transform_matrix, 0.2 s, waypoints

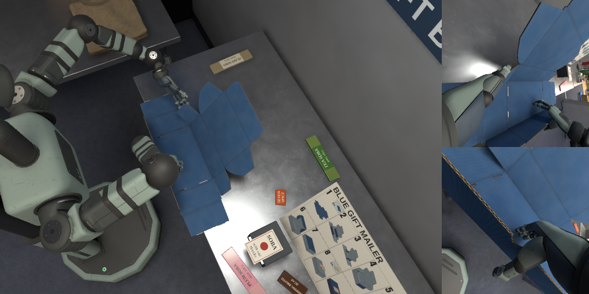R 381 -33 829, -29 1 -96, 96 -4 -29, 81, tips 13 -6 103, 18 89 104, 3 89 105, -10 91 102. L 501 165 917, -38 -92 -3, -60 23 77, 25, tips 47 -87 62, 23 -120 81, 3 -129 86, -14 -120 84. Base. Camera 338 -501 2097, 20 33 -92, 90 -43 4
right matrix: 0.043 0.956 -0.289 0.381 0.999 -0.042 0.008 -0.033 -0.004 -0.289 -0.957 0.829; gripper: 0.081; thumb: 0.013 -0.006 0.103; index: 0.018 0.089 0.104; middle: 0.003 0.089 0.105; ring: -0.010 0.091 0.102
left matrix: 0.703 -0.601 -0.381 0.501 -0.309 0.225 -0.924 0.165 0.641 0.767 -0.027 0.917; gripper: 0.025; thumb: 0.047 -0.087 0.062; index: 0.023 -0.120 0.081; middle: 0.003 -0.129 0.086; ring: -0.014 -0.120 0.084
base: 0.000 0.000 0.000

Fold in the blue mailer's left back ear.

right matrix: 0.040 0.946 -0.322 0.378 0.999 -0.039 0.009 -0.034 -0.004 -0.322 -0.947 0.820; middle: 0.004 0.100 0.104; ring: -0.010 0.090 0.102
left matrix: 0.687 -0.598 -0.413 0.476 -0.304 0.280 -0.911 0.142 0.660 0.751 0.011 0.930; gripper: 0.024; thumb: 0.047 -0.087 0.063; middle: 0.004 -0.129 0.086; ring: -0.015 -0.122 0.080
